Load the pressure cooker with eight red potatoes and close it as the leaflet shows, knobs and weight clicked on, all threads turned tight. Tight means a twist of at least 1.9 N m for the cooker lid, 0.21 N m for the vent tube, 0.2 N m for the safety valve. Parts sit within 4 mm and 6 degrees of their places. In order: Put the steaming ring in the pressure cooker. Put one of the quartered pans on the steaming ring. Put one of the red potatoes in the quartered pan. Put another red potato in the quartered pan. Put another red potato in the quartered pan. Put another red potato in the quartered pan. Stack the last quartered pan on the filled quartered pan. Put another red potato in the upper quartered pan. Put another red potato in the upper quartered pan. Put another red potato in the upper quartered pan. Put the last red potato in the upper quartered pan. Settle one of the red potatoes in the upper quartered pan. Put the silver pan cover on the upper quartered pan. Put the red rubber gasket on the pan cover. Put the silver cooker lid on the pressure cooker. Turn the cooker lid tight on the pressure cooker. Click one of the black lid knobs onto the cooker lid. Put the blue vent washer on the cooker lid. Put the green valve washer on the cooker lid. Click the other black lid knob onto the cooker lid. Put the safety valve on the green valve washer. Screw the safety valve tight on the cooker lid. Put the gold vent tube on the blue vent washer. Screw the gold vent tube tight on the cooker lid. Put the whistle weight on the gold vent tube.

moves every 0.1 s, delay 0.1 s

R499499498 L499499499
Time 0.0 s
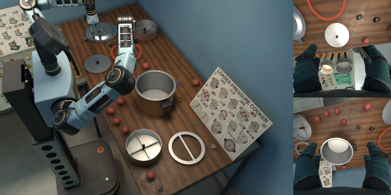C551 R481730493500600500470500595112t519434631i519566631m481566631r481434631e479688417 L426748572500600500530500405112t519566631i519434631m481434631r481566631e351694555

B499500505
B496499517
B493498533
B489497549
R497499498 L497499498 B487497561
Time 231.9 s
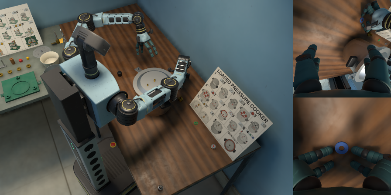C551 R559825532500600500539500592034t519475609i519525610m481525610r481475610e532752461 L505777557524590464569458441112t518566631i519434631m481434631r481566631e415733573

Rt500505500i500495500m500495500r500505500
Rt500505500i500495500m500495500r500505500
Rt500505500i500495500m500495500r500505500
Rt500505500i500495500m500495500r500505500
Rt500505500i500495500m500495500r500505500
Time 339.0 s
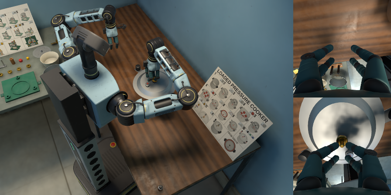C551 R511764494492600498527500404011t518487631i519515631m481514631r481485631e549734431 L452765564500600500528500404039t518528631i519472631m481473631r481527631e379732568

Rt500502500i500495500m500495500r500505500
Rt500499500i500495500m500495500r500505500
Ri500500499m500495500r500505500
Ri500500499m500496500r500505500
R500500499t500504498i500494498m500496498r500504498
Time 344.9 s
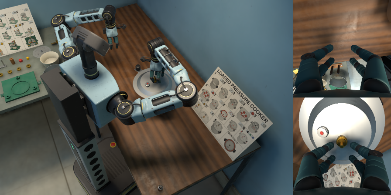C551 R520765494507600498523500597036t519474631i519526631m481525631r481475631e548720426 L452765564500600500528500404039t518528631i519472631m481473631r481527631e379732568

R498499509501430500500e501507503
R496499508500430500500e502509503
R494500507500430500500e502510503
R492500506500429500500e502509502
R491501504500429500500
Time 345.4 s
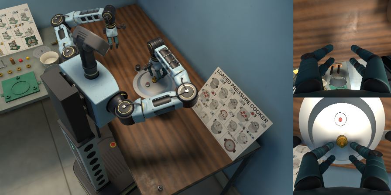C551 R519765498505600505430500572036t519474631i519526631m481525631r481474631e549724427 L452765564500600500528500404039t518528631i519472631m481473631r481527631e379732568

R490503503501429500500
R490504501501430500500
R490505499501430500500
R490506496500430499500e501509502
R490507494500429499500
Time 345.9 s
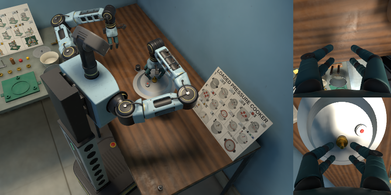C551 R515766500498600508402500479036t519474631i519526631m481525631r481474631e549729429 L452765564500600500528500404039t518528631i519472631m481473631r481527631e379732568

R491508493500435500500
R493508493500446500500
R496507494500462500500
R498505496
R499502498
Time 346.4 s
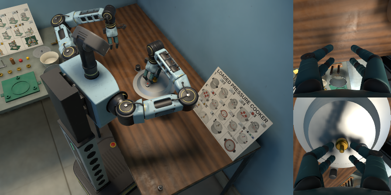C551 R512769497493600504447500415036t519474631i519526631m481525631r481475631e550733429 L452765564500600500528500404039t518528631i519472631m481473631r481527631e379732568

R499500499500498500500
hold
hold
Rt500506500i500494500m500495500r500505500
Rt500512500i500488500m500489500r500511500
Rt500512500m500489500r500511500
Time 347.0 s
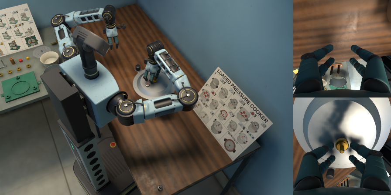C551 R511770497493600504450500413034t519475631i519525631m481524631r481475631e550733430 L452765564500600500528500404039t518528631i519472631m481473631r481527631e379732568

Rt500501500i500497500m500498500r500503500
R500500498t500510495i500483493m500487494r500513494
Rt500521489i500467482m500473485r500527485
R500500499501502500500t500529484i500458473m500465476r500535476
R501500500501510500500i500460474m500475482r500525482
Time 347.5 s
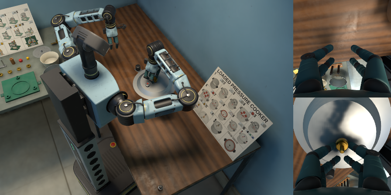C551 R511770497493600504450500413023t519480631i519520631m481507626r481493626e550733429 L452765564500600500528500404039t518528631i519472631m481473631r481527631e379732568

R501499501500522500500t500530485i500458472m500474482r500526482
R503499502500538500500e500494498
R505499503500551500500
R507499503500559500500
R508499502500563500500
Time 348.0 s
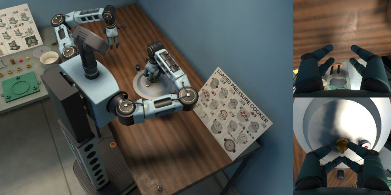C551 R513770499495600506423500436022t519481630i519519631m481505626r481495626e550732429 L452765564500600500528500404039t518528631i519472631m481473631r481527631e379732568

R508499500500564500500e500492497
R509499498501565500500e499490497
R508499497501564499500e499489497
R508499495500564500500
R507499494500564500500
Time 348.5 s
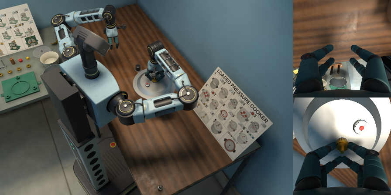C551 R517770500501600508402500521022t519481630i519519631m481505626r481495626e550729428 L453765564500600500528500404039t518528631i519472631m481473631r481527631e379732568

R506500492500563500500
R505499492500557500500
R503499492500548500500e499494499
R501499494500537500500e499493499
R500499495500529500500
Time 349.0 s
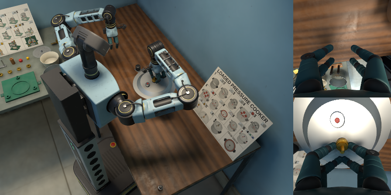C551 R520770497507600504451499587022t519481630i519519631m481505626r481495626e549727427 L452765564500600500528500404039t518528631i519472631m481473631r481527631e379732568

R500499496500522500500
R500499496500517500500
hold
R499499498500505500500
hold
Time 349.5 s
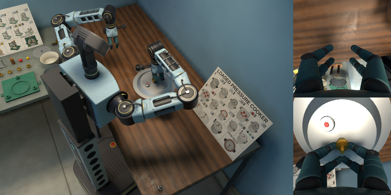C551 R520770496508600502482499598022t519481630i519519631m481505626r481495626e549725426 L452765564500600500528500404039t518528631i519472631m481473631r481527631e379732568

hold
hold
R499499498499508500500
R499499496499515500500
R499499496500521500500
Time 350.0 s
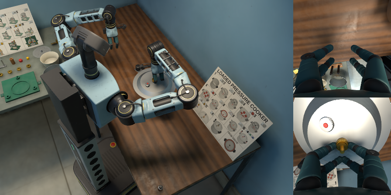C551 R520770496508600501487500599022t519481630i519519631m481505626r481495626e549725427 L452765564500600500528500404039t518528631i519472631m481473631r481527631e379732568

R499499495500522500500
R499499496500520500500
R498499496500517500500
R498499497500511500500
hold
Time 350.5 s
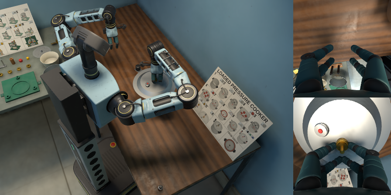C551 R520770494508600499515500599022t518481630i519519631m481505626r481495626e549725427 L452765564500600500528500404039t518528631i519472631m481473631r481527631e379732568

Ri500457471
hold
R499499499
hold
R499499498500503500500
R499499498500508500500
R498499497500512501500
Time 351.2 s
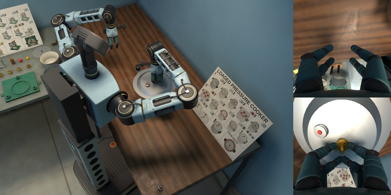C551 R520770494508600499519500598022t518481630i519519631m481505626r481495626e549724427 L452765564500600500528500404039t518528631i519472631m481473631r481527631e379732568

R498499497500513501500
R498499497500511500500
hold
hold
hold
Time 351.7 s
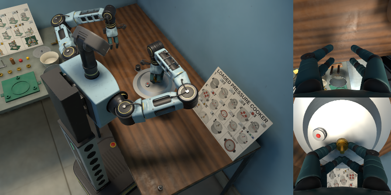C551 R520770493508600498532500595022t518481630i519519631m481505626r481495626e549724426 L452765564500600500528500404039t518528631i519472631m481473631r481527631e379732568

hold
R499499498500504500500
R499499498500506500500
R499499498500506500500
hold
hold
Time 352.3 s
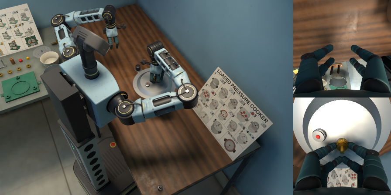C551 R520770493508600497537500593022t518481630i519519631m481505626r481495626e549724427 L452765564500600500528500404039t518528631i519472631m481473631r481527631e379732568

hold
Rt501522490i499465480m500480487r500520487
R499498498t500508497i500487495m500493496r500507496
R499497498t500499500i500501500m500501500r500499500
Rt500497500i500503500m500503500r500497500
Rt500495500i500504500m500505500r500496500
R500496499t500493501i500505500m500513503r500488503
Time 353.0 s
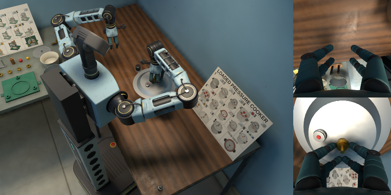C551 R519769493508600497538500593028t518479630i519523631m481507626r481492626e549724427 L452765564500600500528500404039t518528631i519472631m481473631r481527631e379732568

R500485499t500496501m500514504r500486504e498491500
R500471499i500501500m500513504r500487504e496485500
R500464499t501501500m500509502r500491502
R499465498
R500476498m500503501r500497501
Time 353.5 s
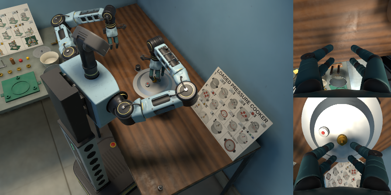C551 R519761493508600497538500592036t518474631i519526631m481523630r481477630e548720427 L452765564500600500528500404039t518528631i519472631m481473631r481527631e379732568

Rr500498501
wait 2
R499500499
hold
B499501496
B496502486
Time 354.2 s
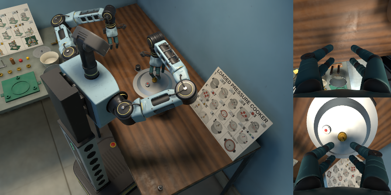C551 R520756493508600497538500592035t519475631i519526631m481525631r481475631e547718427 L452765564500600500528500404039t518528631i519472631m481473631r481527631e379732568

B492505471
B487507456
B484510442
B481512433
B480513426
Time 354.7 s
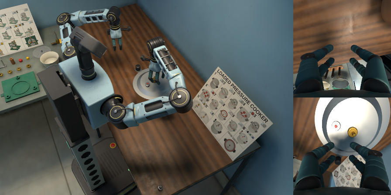C551 R519756482507600496549500587035t519475631i519526631m481525631r481475631e538718413 L460765560500600500517500401039t518528631i519472631m481473631r481527631e388732572

B479513424
B480513425
B481512431
B483511440
B486508451
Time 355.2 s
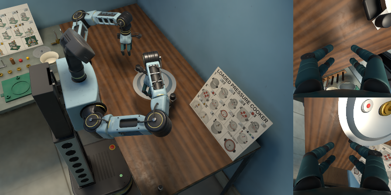C551 R512756457506600494570500572035t519475631i519526631m481525631r481475631e513718385 L476765548500600500491500400039t518528631i519472631m481473631r481527631e410732579

B490506465
B495503481
hold
hold
hold
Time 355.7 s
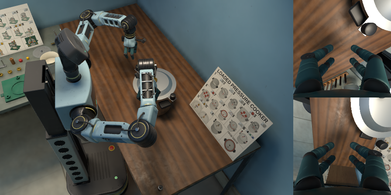C551 R507756447505600494577500564035t519475631i519526631m481525631r481475631e501718376 L481765542500600500480500402039t518528631i519472631m481473631r481527631e419732579

hold
R498500496i500499500
R501507485
R505515471
R509524453501501501500
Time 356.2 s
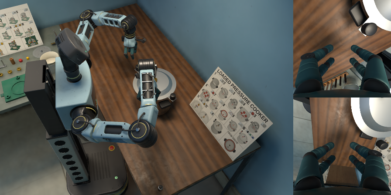C551 R507757447505600494577500564034t519475631i519525631m481525631r481475631e501718375 L481765542500600500480500402039t518528631i519472631m481473631r481527631e419732579

R511529439
R512533432501501501500
R512535429501501501500
R512536429501501502500
R512535429501501502500
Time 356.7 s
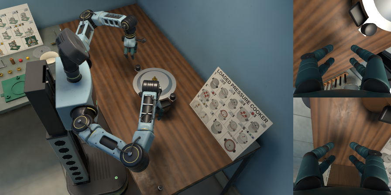C551 R512769424504600496578499563034t519475631i519525631m481525631r481475631e491728353 L481765541500600500480500402039t518528631i519472631m481473631r481527631e419732579

R512535430
R512535429500501501500
R512536429500501501500
R512535429501501501500
R513535429
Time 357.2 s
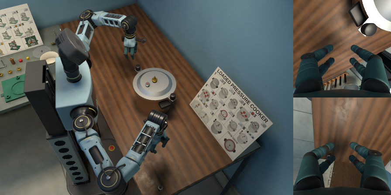C551 R517784395502600498578500562034t519475631i519525631m481525631r481475631e470737335 L481765541500600500480500402039t518528631i519472631m481473631r481527631e419732579

R513535429501501500500
R513536430500501500500
R512536434500501500500
R509534446500501500500
R506529460
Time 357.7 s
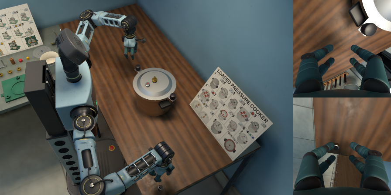C551 R522799366500600500579500561034t519475631i519525631m481525631r481475631e455739329 L481765541500600500480500402039t518528631i519472631m481473631r481527631e419732579

R503519477
hold
hold
hold
hold
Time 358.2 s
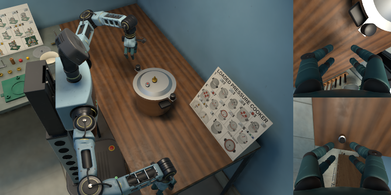C551 R524806356500600500579500561034t519475631i519525631m481525631r481475631e453739329 L481765541500600500480500402039t518528631i519472631m481473631r481527631e419732579

hold
hold
R500499501
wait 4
R499500500
R499503500
R498516500
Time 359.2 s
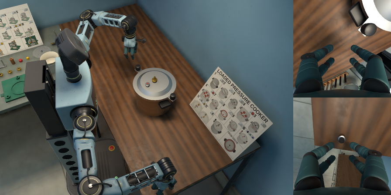C551 R524806356501600500579500561034t519475631i519525631m481525631r481475631e453739329 L481765541500600500480500402039t518528631i519472631m481473631r481527631e419732579

R498528500
R498533500
R499529500
R499518500500500500500
R499509500
